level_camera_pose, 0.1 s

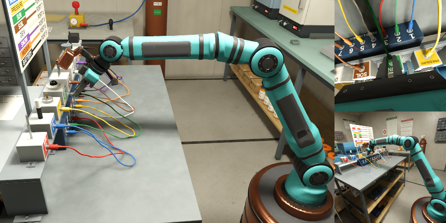R -327 543 1046, -64 76 -8, 12 0 -99, 13. Base. Camera 1521, 2 51 86, 100 -4 0
R418636511436576492512500401013 B500500500

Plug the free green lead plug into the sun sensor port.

R418636512436576492512500401000
